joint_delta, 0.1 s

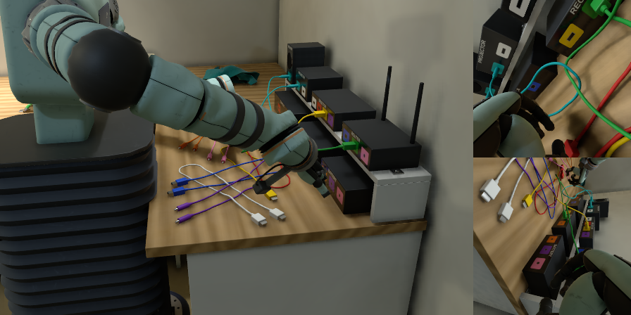R joints 53 88 -75 106 126 -13 -91, 504 -340 119, 61 -11 -79, 18 98 0, 8, tips 15 24 90, 15 54 91, 5 36 62. L joints 22 14 -34 107 23 -134 102, 439 184 32, -5 31 -95, -88 -46 -10, 8, tips 15 -25 90, 15 -54 91, 6 -37 62. Torso joints 265. Base. Camera 233 -1032 531, 13 90 -43, 99 -15 -2

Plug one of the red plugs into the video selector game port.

R501500499500499500501500t499499500i500500500m500500500 L498513482474487539508501t500500500i500500500m500500500 B500500500
